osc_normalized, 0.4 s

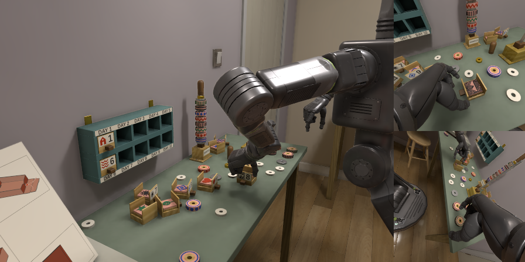R 300 -216 133, 0 0 -100, 26 97 -1, 45, tips 15 6 124, 15 88 125, 6 44 74, -10 40 66, -21 39 59. L 306 253 57, 16 -44 -88, -94 -33 0, 44, tips 15 -6 124, 15 -87 125, 6 -44 74, -9 -40 66, -21 -39 59. Base. Camera -317 993 499, 73 -61 -29, -64 -77 -1

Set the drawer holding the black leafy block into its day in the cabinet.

[0.000, 0.000, 0.000, 0.000, 0.000, 0.000, 0.07, 0.000, 0.000, 0.000, 0.000, 0.000, 0.000, 0.000, 0.000, 0.000, 0.000, 0.000, 0.000, 0.000, 0.000, 0.000, 0.034, -0.068, -0.157, -0.008, -0.013, -0.014, 0.07, 0.000, 0.000, 0.000, 0.000, 0.000, 0.000, 0.000, 0.000, 0.000, 0.000, 0.000, 0.000, 0.000, 0.000, 0.000, 0.000, 0.000, 0.000]
